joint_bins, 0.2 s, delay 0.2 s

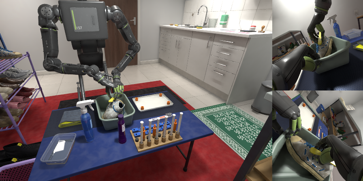R joints 18 10 -61 89 19 -46 -22, 367 97 145, 28 1 -96, 23 97 7, 16, tips 13 31 124, 24 62 125, 5 62 124, -12 62 121, -27 59 109. L joints -19 34 -58 92 -93 -51 138, 249 129 95, 52 -24 -82, -85 -10 -51, 0, tips 16 -41 123, 22 -54 125, 5 -57 125, -12 -60 121, -27 -75 109. Torso joints 338. Base. Camera 1190 -15 631, -84 28 -47, 32 95 0

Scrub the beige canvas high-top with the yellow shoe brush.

137 132 130 129 140 125 125 2 128 128 128 128 128 128 128 128 128 128 128 128 128 128 128 128 128 128 128 128 128 128 0 128 128 128 128 128 128 128 128 128 128 128 128 128 128 128 128 128 128 128
